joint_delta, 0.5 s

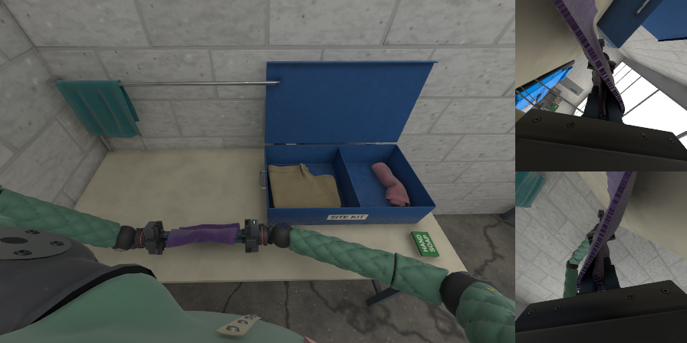R joints 41 23 -95 99 -24 30 1, 404 257 121, -37 93 0, -46 -18 -87, 12. L joints 32 83 -102 110 25 58 -54, 351 395 121, 36 -93 0, 45 17 87, 10. Torso joints 923. Base. Head 20 49. Camera 133 34 859, 61 22 -76, 34 -94 0

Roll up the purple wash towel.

R462502540496408511330497 L472493524492498492264497 B500500500
